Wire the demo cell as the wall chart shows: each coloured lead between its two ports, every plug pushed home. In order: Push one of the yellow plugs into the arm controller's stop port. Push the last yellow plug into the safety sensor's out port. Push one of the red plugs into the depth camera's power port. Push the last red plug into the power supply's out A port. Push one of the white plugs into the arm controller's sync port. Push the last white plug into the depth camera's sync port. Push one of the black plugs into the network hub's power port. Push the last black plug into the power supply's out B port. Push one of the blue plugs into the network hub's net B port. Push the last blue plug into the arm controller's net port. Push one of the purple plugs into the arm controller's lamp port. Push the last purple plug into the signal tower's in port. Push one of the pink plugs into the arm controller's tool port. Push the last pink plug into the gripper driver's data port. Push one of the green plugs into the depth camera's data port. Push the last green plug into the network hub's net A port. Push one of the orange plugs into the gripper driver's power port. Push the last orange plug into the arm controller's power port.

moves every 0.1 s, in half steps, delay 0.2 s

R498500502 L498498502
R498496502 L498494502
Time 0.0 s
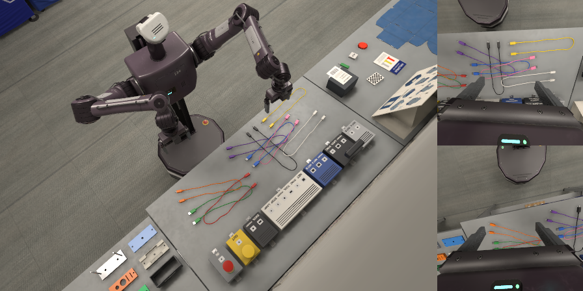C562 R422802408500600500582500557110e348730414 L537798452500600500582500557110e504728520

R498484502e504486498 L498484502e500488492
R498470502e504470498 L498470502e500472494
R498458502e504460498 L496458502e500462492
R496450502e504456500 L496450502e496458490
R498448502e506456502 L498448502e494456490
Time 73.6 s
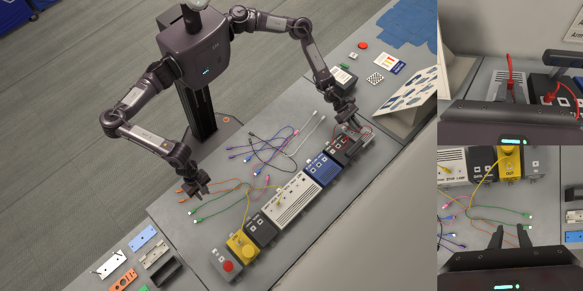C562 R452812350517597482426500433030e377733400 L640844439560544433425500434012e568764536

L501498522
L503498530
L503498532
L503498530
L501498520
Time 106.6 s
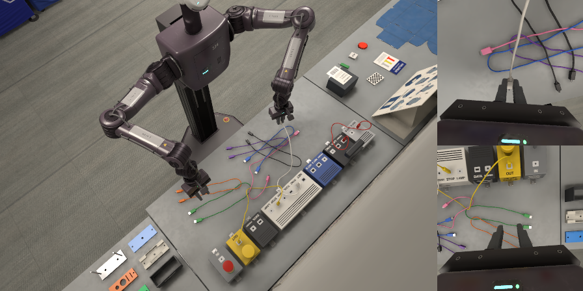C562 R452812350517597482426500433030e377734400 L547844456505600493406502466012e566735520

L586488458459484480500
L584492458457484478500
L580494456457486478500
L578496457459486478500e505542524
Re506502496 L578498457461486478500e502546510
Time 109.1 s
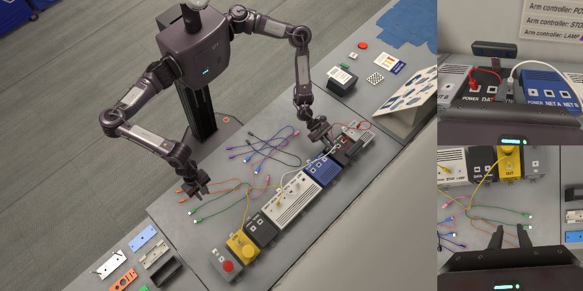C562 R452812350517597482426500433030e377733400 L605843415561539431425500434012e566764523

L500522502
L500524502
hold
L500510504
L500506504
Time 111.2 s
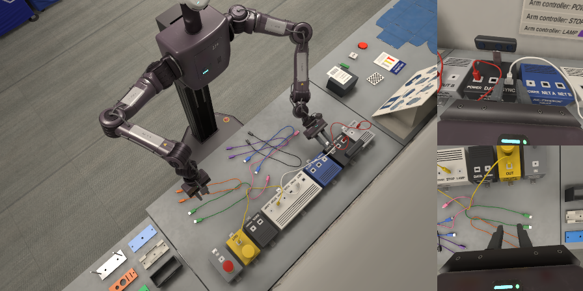C562 R452812350517597482426500433030e377733400 L599842421560544433426500433026e568761528

L407486530533496532500
L405494530535494534500e498502466
L401498530534494536500e494500446
L400500532534494536500e491498438
L400502534536492536500
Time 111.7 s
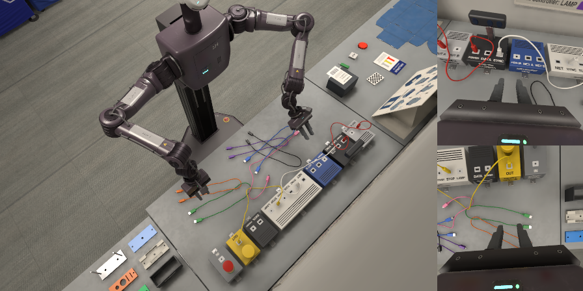C562 R452812351517597482426500433030e377733400 L575837430546574451428499430026e569757532

L400506534536492536500e483490427
L398512533534494538500e481478431
L398516533534494538500e479468433
L400520534534494538500e475460431
L400524534534494538500e473470437
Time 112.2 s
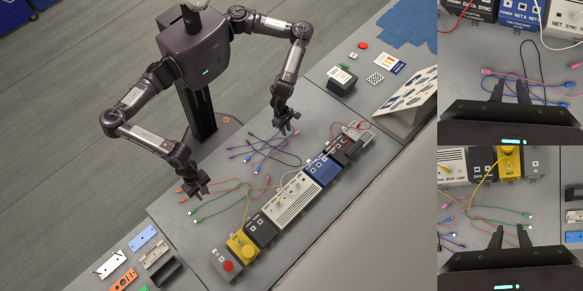C562 R452812350517597482426500433030e377733400 L547838438519596480433498426026e566754516

L400526534534494538500e469480439
L402528532532494538500e469494443
L407530530528494535500
L421528526525496531500
L447518520517498521500
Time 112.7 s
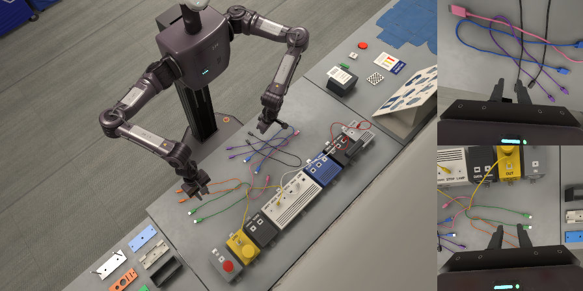C562 R452812350517597482426500433030e377733400 L520845447485598512437500422026e558747501

L469510511509498512500e485504481
L488508505e491494486
L498504504e494494492
hold
hold
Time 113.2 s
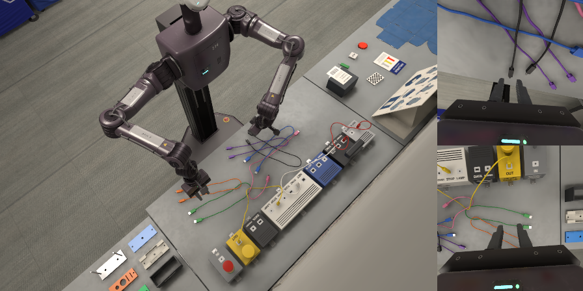C562 R452812350517597482426500433030e377733400 L507850450468591525439500421026e554752495

hold
hold
L500510502
L498522502500502500500
L496534504500506500500
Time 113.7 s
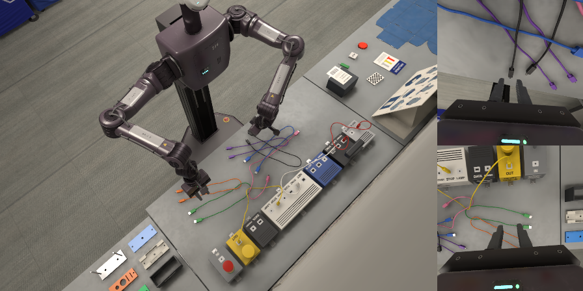C562 R452812350517597482426500433030e377733400 L507851450468591525439500421026e554752495

L496540504498506500500
L496532504498504502500
L498520504
L500508502
L500502504
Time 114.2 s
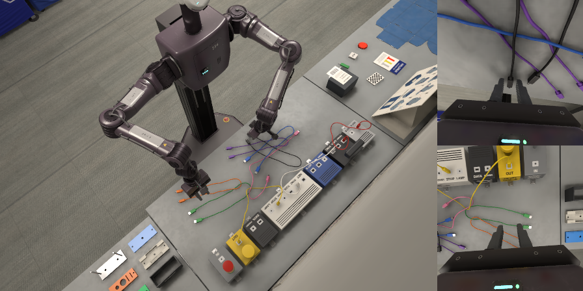C562 R452812350517597482426500433030e377733400 L506860451468591526436500423026e552757493

hold
L500498502500500500474
L500498502
hold
hold
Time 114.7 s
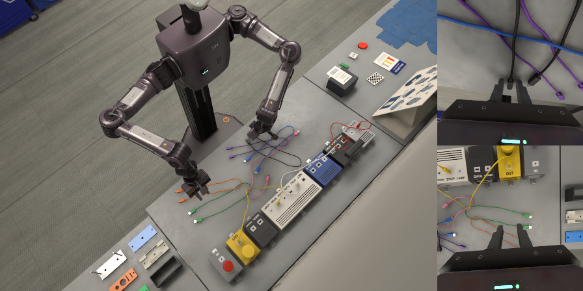C562 R452812350517597482426500433030e377733400 L506860451468591526436499423026e552757492

hold
hold
hold
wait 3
L500480502496504496500
L500456500492508490500
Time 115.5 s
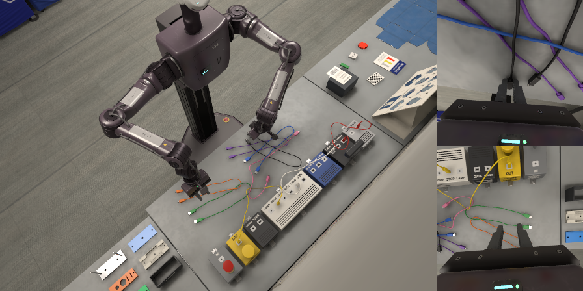C562 R452812350517597482426500433030e377733400 L506860451468591526436500423012e552757492

L506426492489512487500
L517406487487516485500
L527392475485520485500e500416502
L534386467483522487500e490394504
L536382468482522489500e489398514
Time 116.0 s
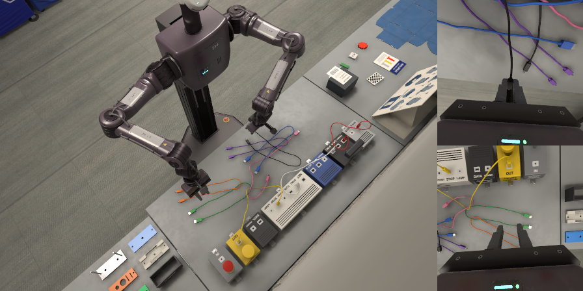C562 R452812350517597482426500433030e377733400 L509843448481596519428499431012e554747494

L533382469482522489500e489410522
L531380471480522489500e483406527
L527380475479520487500e482412535
L523380479477518487500e488428544
L521378483476518489500e492440548
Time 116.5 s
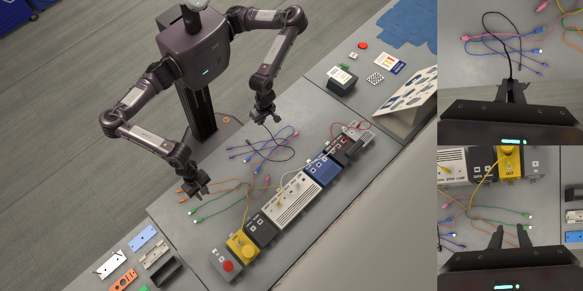C562 R452812350517597482426500433030e377733400 L518810438495600503415497448012e552719500

L517376487474518489500e490444552
L515376489474516489500e479436561
L512376493472514491500e479442565
L508374496470514491500e487458567
L504374500468512491500e493470566
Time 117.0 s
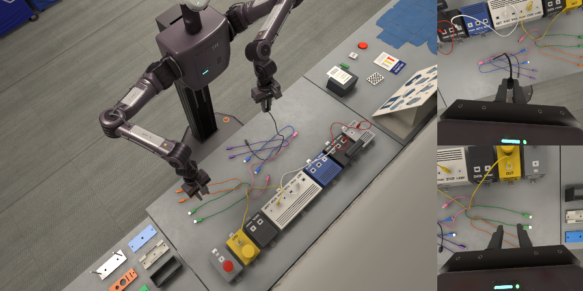C562 R452812350517597482426500433030e377733400 L523776433504598479407496463012e548700515

L502372502468512491500e493478564
L500372506468512493500e493484562
L498372508466510492500
L498370508464510492500
L498370508464510492500
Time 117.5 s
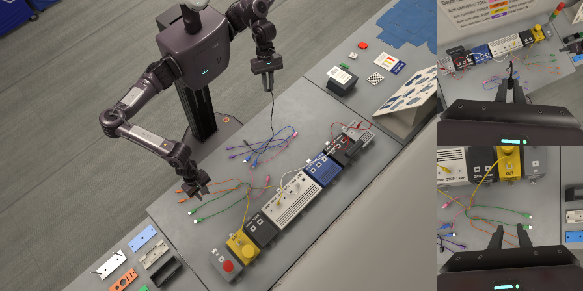C562 R452812350517597482426500433030e377733400 L523740433508586450403495476012e546692535

L498372510466510492500
L498374510466512492500
L498372510464512492500
L498374510464510492500
L497380512466510492500e506508508
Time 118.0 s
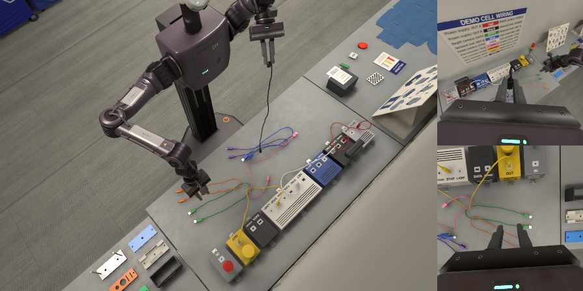C562 R452812350517597482426500433030e377733400 L523705435507565424401496488012e545692549

L498390510470510493500
L500418508478506495500
L498448506484504497500
L498476504
hold
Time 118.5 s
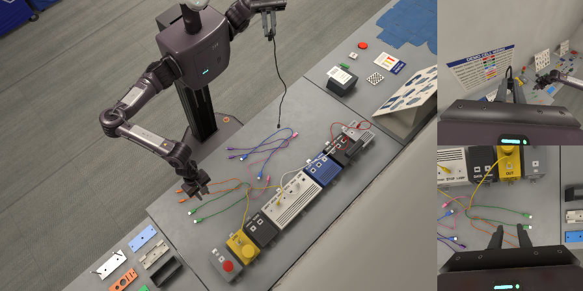C562 R452812350517597482426500433030e377733400 L522677437503543410400500497012e545693553

hold
hold
hold
hold
L502500506
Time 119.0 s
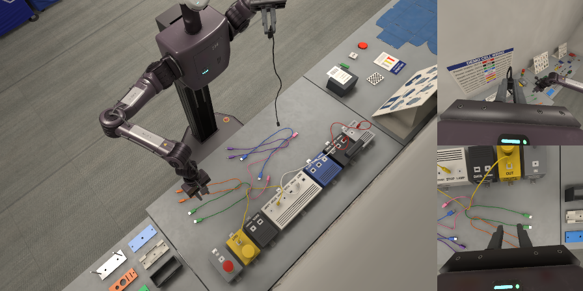C562 R452812350517597482426500433030e377733400 L522675437503541409400500497012e545693554

hold
hold
hold
hold
hold
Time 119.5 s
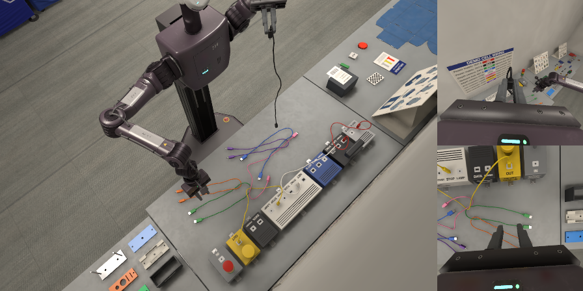C562 R452812350517597482426500433030e377733400 L522675437503541409400500497012e546693554

hold
hold
hold
hold
hold
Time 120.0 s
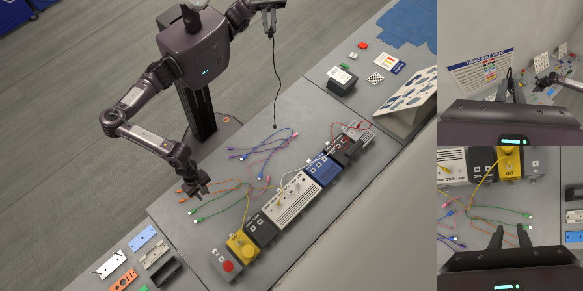C562 R452812350517597482426500433030e377733400 L522675437503541409400500497012e546693554

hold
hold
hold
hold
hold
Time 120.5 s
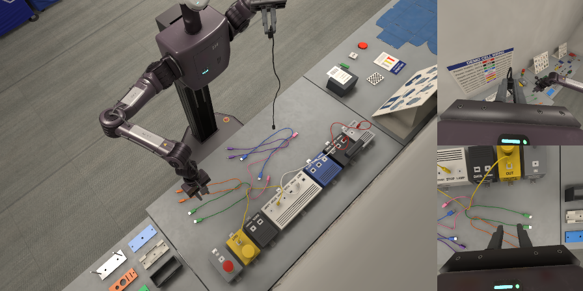C562 R452812350517597482426500433030e377733400 L522675437503541409400500497012e546693554

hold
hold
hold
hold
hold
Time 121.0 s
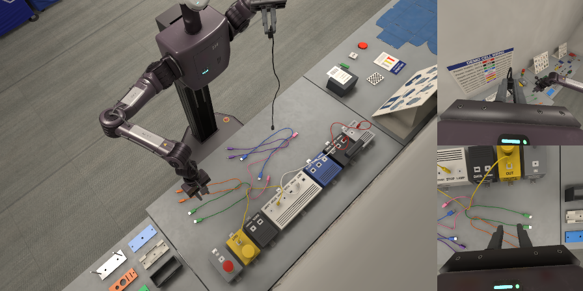C562 R452812350517597482426500433030e377733400 L522675437503541409400500497012e546693554

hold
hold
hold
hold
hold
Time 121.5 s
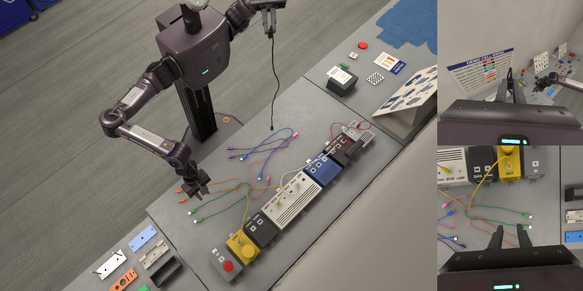C562 R452812350517597482426500433030e377733400 L522675437503541409400500497012e546693554

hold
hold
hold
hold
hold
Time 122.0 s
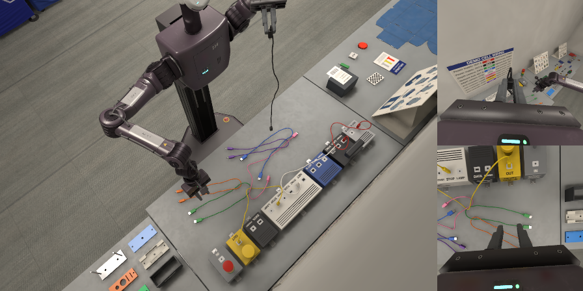C562 R452812350517597482426500433030e377733400 L522675437503541409400500497012e546693554

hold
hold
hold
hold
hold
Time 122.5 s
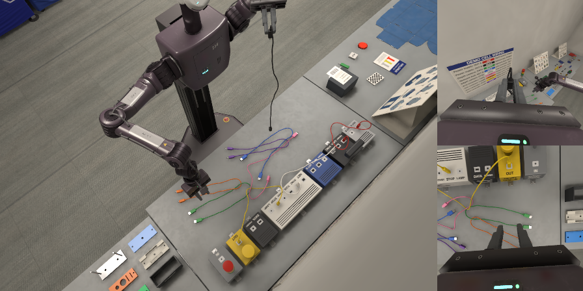C562 R452812350517597482426500433030e377733400 L522675437503541409400500497012e546693554

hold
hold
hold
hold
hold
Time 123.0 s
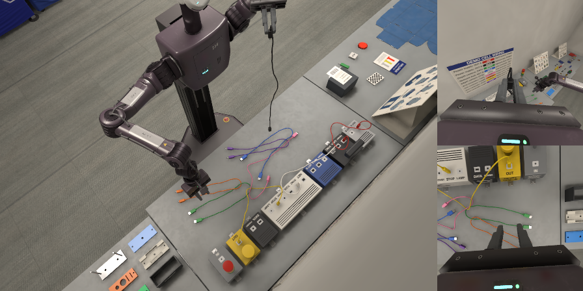C562 R452812350517597482426500433030e377733400 L522675437503541409400500497012e546693554

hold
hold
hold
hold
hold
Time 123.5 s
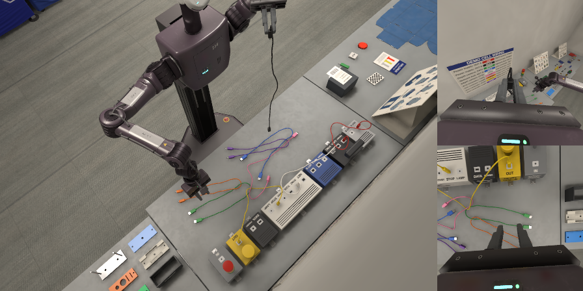C562 R452812350517597482426500433030e377733400 L522675437503541409400500497012e546693554

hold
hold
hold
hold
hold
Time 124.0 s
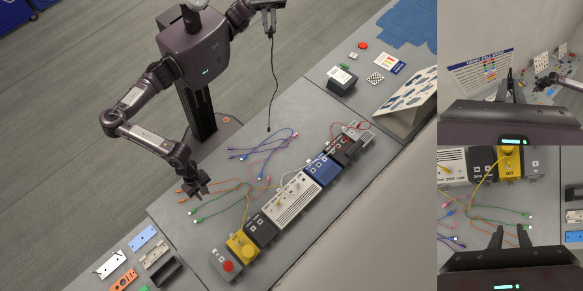C562 R452812350517597482426500433030e377733400 L522675437503541409400500497012e546693554

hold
L500506508500506500500
L499514514500512500500
L499526520498522500500
L499536526498530500500
L501542530500534500500
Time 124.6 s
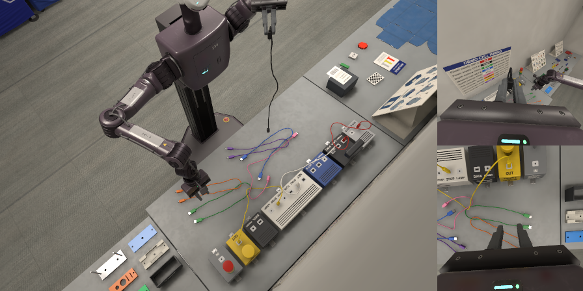C562 R452812350517597482426500433030e377733400 L522678438497541409400501504012e547695555

L499544530500536500500
L497544528500538500500
L495544528502538500500
L495546528500536500500
L497546528500536500500
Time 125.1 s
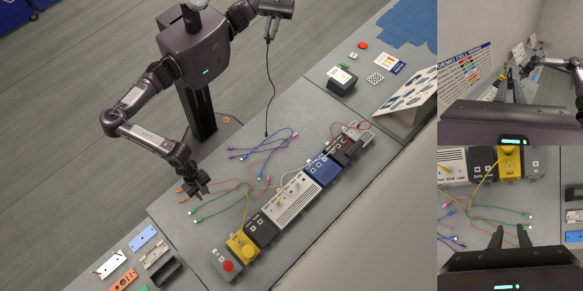C562 R452812351517597482426500433030e377733400 L522690445467541415407501536012e557710562

L499552526500532500500
L501558520500526502500
L503566514500518502500
L506576508500510500500
L506586502
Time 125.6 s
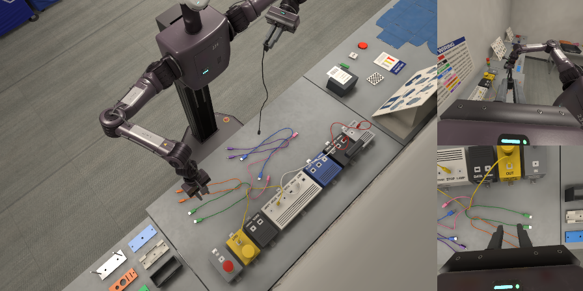C562 R452812351517597482426500433030e377733400 L522705451444541428421500561012e561722566

L508592498502496500500
L514596495500490500500
L520600493500486500500
L529604489500478500500
L537610486500472500500
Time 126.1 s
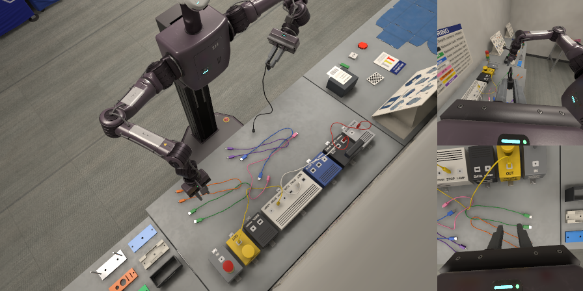C562 R452812351517597482426500433030e377733400 L525730450445541427420500560012e561733573

L543612484500470498500
L545614482500466498500
L545614480500464500500
L547616480500464500500e498510500
L547616482500466500500
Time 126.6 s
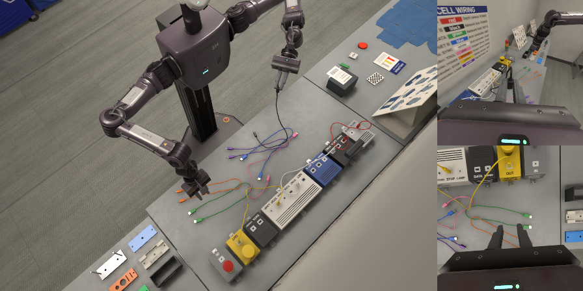C562 R452812351517597482426500433030e377733400 L536762444468541415406500535012e559742580

L547614482498466500500
L547616480500464500500
L547616480500464500500
L547616480500466500500
L549616480498466498500
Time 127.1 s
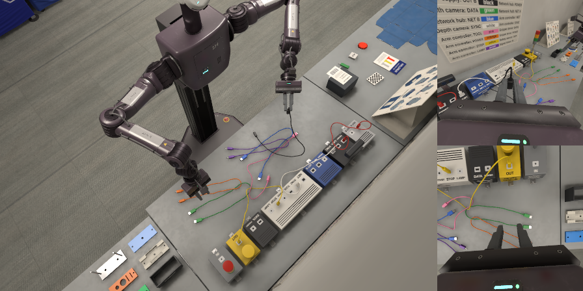C562 R452812351517597482426500433030e377733400 L549794438497541409400500503012e561746576

L551612478498464498500e528536415
L553608474500464500500e522544409
L564600467500464500500e512556408
L572590461498464500500e504556408
L572572455498466500500e498548410
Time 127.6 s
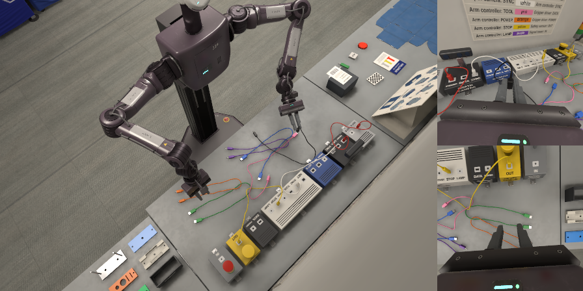C562 R452812351517597482426500433030e377733400 L563826432527542413404500470012e568756557

L570550447498468498500
L565526441498472500500
L559510439500474500500
L555500440500476500500
L548498446498480500500
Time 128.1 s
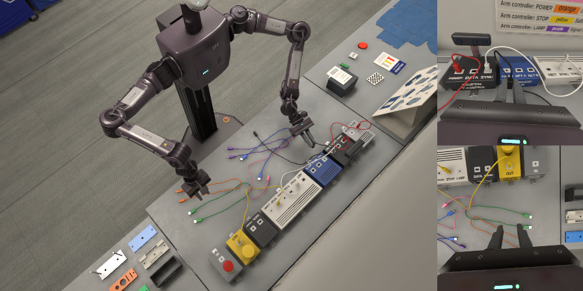C562 R452812350517597482426500433030e377733400 L582842418552541425418500443012e566769535

L538496456498488500500
L525496469
L517496483
L510496490
hold
